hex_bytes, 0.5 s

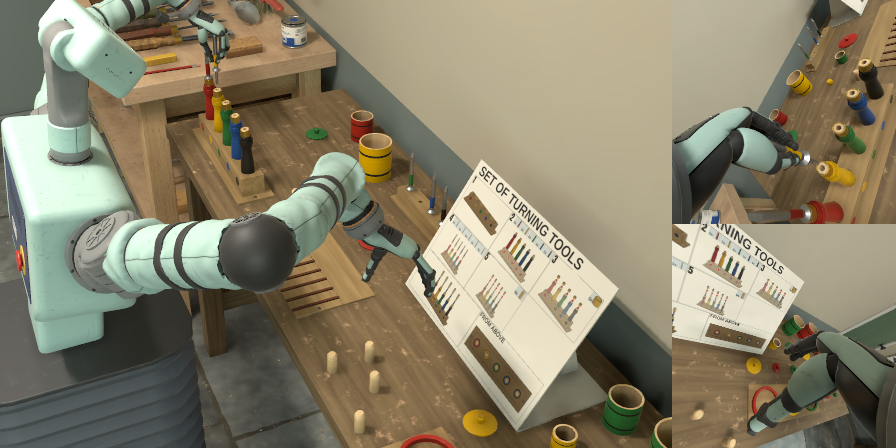R 95 881 1076, 0 100 0, 97 0 -25, 81, tips 13 -10 103, 18 89 104, 3 90 105. L -289 894 1929, 0 100 0, -100 0 6, 0, tips 13 -33 105, 21 -47 105, 5 -45 106. Base. Camera 1146, 0 58 81, 100 0 0

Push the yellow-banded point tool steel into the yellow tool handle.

7FD7FD7FE8008008000008008008008008008008008008007F981692E83779E801FFF800800800800800800800800800800800800
